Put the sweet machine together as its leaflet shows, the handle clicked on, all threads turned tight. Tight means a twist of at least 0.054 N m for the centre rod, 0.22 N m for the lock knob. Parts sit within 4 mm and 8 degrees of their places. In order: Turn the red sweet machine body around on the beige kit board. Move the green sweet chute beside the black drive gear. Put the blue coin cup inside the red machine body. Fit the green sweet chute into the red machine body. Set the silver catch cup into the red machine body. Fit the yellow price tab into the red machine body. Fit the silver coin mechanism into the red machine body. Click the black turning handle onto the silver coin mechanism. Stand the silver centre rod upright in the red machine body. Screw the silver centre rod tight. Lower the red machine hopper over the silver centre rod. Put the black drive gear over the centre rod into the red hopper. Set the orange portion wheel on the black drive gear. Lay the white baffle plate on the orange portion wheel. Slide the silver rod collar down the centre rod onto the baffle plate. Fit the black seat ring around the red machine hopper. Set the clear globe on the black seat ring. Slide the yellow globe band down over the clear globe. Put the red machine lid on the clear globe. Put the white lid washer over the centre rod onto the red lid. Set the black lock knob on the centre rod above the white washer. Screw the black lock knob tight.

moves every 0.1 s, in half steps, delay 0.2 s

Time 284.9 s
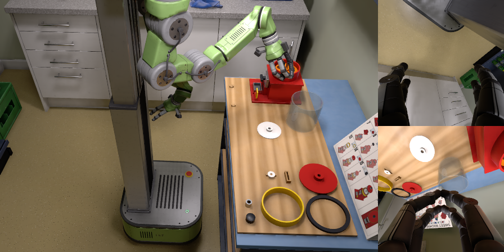C544 R598706539548582469553501585000t518494646i518506646m482506647r482494647e509681516 L468829614457587525419475447126t518574647i518426647m482426647r482574647e468703600

R482556476t500483501i500517501m500518500r500482500
R475574468t500480501i500521501m500522500r500478500
R471584464
R471588462t500494500i500509500m500509500r500491500
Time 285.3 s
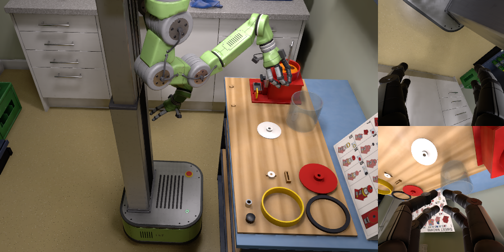C544 R595717535548582469553501585024t518479647i518519647m482519647r482481647e503686512 L468829614457587525419475447126t518574647i518426647m482426647r482574647e468703600

R471588462i500503500m500503500
R473588464
R477580468
R484566475m500499500r500501500
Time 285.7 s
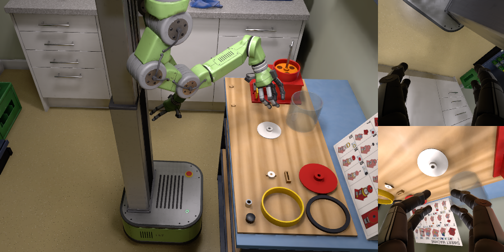C544 R589735527548582469553501585038t518473647i518527647m482528647r482472647e494692505 L468829614457587525419475447126t518574647i518426647m482426647r482574647e468703600

R493544485
R499526492
R502514496
R502508498
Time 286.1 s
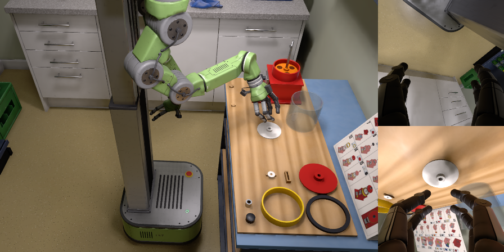C544 R587746523548582469553501585038t518473647i518527647m482527647r482473647e491695503 L468829614457587525419475447126t518574647i518426647m482426647r482574647e468703600

R500506498
R500506498
hold
R502502500
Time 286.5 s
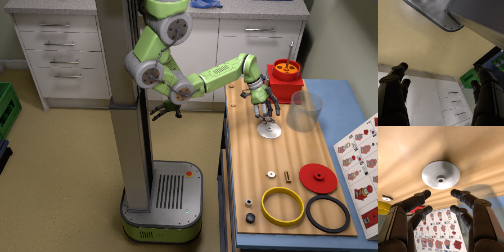C544 R587748523548582469553501585038t518473647i518527647m482527647r482473647e491695503 L468829614457587525419475447126t518574647i518426647m482426647r482574647e468703600

R502502500
hold
hold
hold
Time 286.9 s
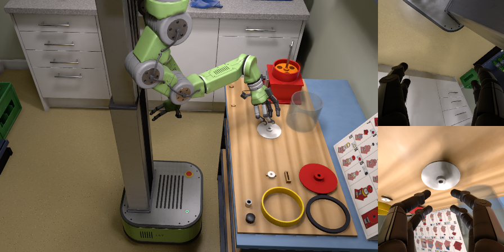C544 R588748523548582469553501585038t518473647i518527647m482527647r482473647e491695503 L468829614457587525419475447126t518574647i518426647m482426647r482574647e468703600

R504516496500498498500
R509534493
R513544493
R513542493502500500500
R509534493
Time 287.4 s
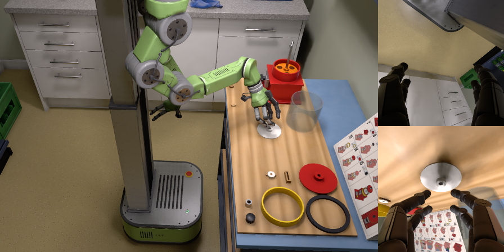C544 R590754522549582470552500585038t518473647i518527647m482527647r482473647e492697503 L468829614457587525419475447126t518574647i518426647m482426647r482574647e468703600

R506524495
R504512498
hold
hold
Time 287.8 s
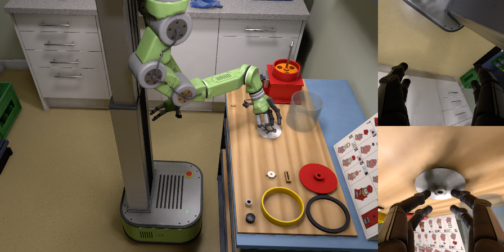C544 R592759521549582470552500585038t518473647i518527647m482527647r482473647e493698504 L468829614457587525419475447126t518574647i518426647m482426647r482574647e468703600

Rt500503500i500497500m500497500r500503500
Rt500506500i500495500m500495500r500505500
Rm500495500
Rt500506500i500495500m500495500r500505500
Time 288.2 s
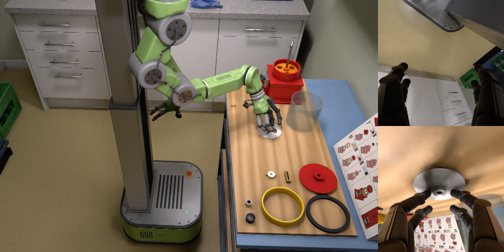C544 R592759521549582471552499585032t518476647i518525647m482524647r482476647e493698504 L468829614457587525419475447126t518574647i518426647m482426647r482574647e468703600

Rt500506500i500495500m500495500r500505500
Rt500501500i500495500m500495500r500505500
Ri500495500m500495500r500505500
Ri500495500m500495500r500505500
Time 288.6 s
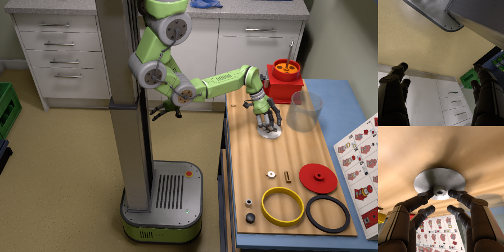C544 R591759521549582470552500585024t518479647i518520647m482518647r482482647e493698504 L468829614457587525419475447126t518574647i518426647m482426647r482574647e468703600

Ri500495500m500495500r500505500
Ri500495500m500495500r500505500
Ri500499500m500495500r500505500
Rm500495500r500505500
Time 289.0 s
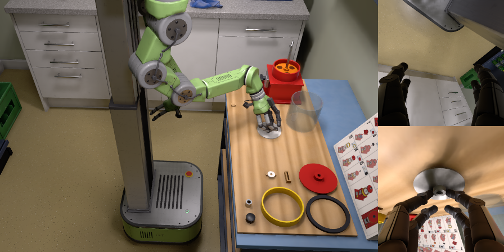C544 R592759521549582471552499586023t518478647i518516647m482513647r482487647e493698504 L468829614457587525419475447126t518574647i518426647m482426647r482574647e468703600

Rm500494500r500505500
Rm500494500r500505500
Rm500495500r500505500
Rt500506498i500493498m500495497r500505498
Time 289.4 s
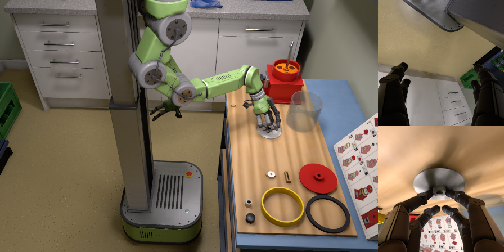C544 R592759521549582471552499585023t518478647i518517647m482507647r482492647e493698504 L468829614457587525419475447126t518574647i518426647m482426647r482574647e468703600

Rt500510497i500487495m500490494r500510494
Rt500514495i500482493m500485491r500515491
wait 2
R496494496
R496482496
R498458500t501510497i500485495m500488495r500512495
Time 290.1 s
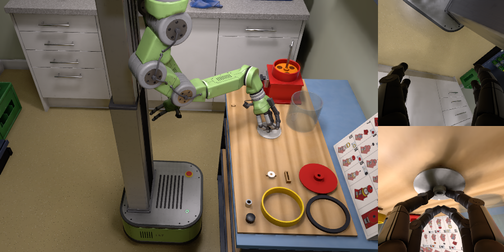C544 R591759521549582470552500585019t518480646i518516646m482505645r482494645e493698504 L468829614457587525419475447126t518574647i518426647m482426647r482574647e468703600

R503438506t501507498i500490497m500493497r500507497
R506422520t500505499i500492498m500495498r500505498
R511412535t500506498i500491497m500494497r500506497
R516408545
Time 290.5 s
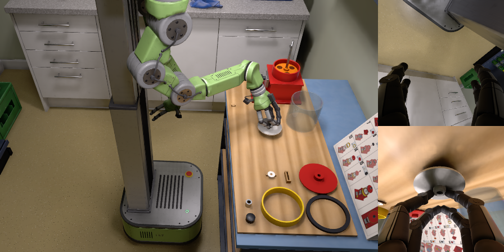C544 R592748523549582471552500586020t519479647i518516647m482506646r482494646e493695504 L468829614457587525419475447126t518574647i518426647m482426647r482574647e468703600

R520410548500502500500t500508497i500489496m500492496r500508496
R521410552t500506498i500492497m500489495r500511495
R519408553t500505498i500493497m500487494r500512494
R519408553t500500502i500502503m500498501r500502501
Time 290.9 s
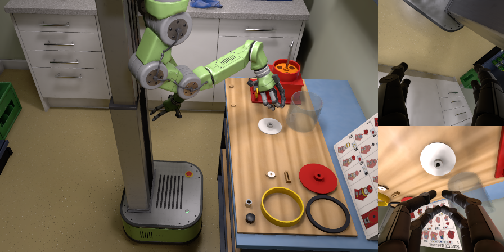C544 R595731531549582470552499585005t518486645i518507644m482506646r482494645e501690510 L468829614457587525419475447126t518574647i518426647m482426647r482574647e468703600

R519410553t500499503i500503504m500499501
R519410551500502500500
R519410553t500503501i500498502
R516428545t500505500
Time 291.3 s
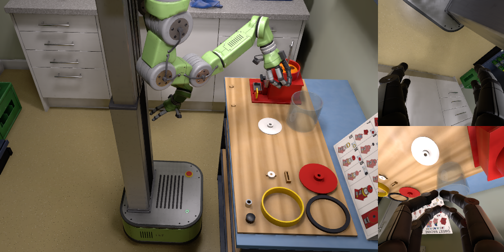C544 R599711543549582470553500585003t518487646i518507646m482506647r482493647e510681518 L468829614457587525419475447126t518574647i518426647m482426647r482574647e468703600

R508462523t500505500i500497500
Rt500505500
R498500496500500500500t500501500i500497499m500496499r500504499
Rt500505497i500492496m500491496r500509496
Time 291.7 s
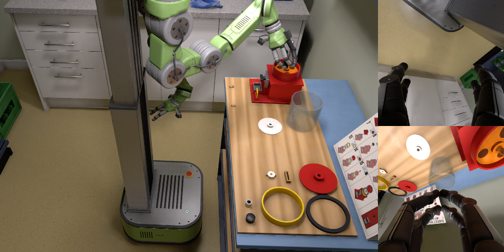C544 R602700550549582469553500585000t518492647i518505647m482507647r482493647e515675524 L468829614457587525419475447126t518574647i518426647m482426647r482574647e468703600

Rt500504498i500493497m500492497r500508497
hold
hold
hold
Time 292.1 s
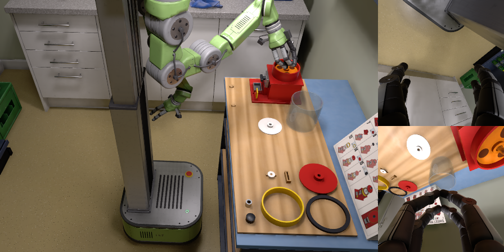C544 R602700550549582469553500585000t518492647i518505647m482506647r482494647e515675524 L468829614457587525419475447126t518574647i518426647m482426647r482574647e468703600

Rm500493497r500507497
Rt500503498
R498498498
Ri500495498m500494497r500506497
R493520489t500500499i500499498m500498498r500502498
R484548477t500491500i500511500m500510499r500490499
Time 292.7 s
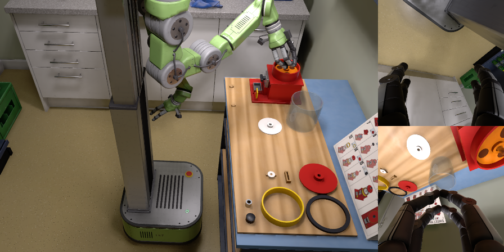C544 R602700550549582469553500585000t518492646i518504647m482506647r482494647e515675524 L468829614457587525419475447126t518574647i518426647m482426647r482574647e468703600

R475576464t500483501i500521501m500520500r500480500
R468590457t500482501i500522501m500521500r500479500
R466600451
R468600453500498500500m500507500r500493500
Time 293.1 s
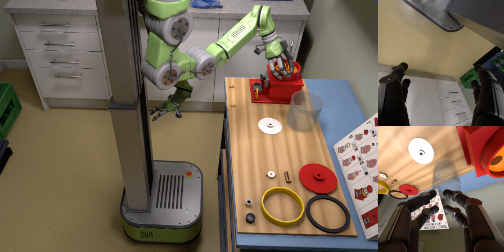C544 R597716543549582469553500585032t518475647i518523647m482524647r482476647e508683517 L468829614457587525419475447126t518574647i518426647m482426647r482574647e468703600

R468602453m500502500
R468600455
R475590462t500501500i500499500r500501500
R483572471
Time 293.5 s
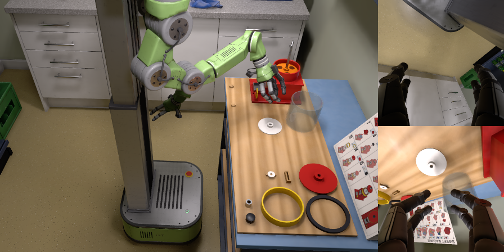C544 R590738533549582470553500585039t518472647i518528647m482528647r482472647e498691508 L468829614457587525419475447126t518574647i518426647m482426647r482574647e468703600

R494546480
R499526490
R502512498
R502508500
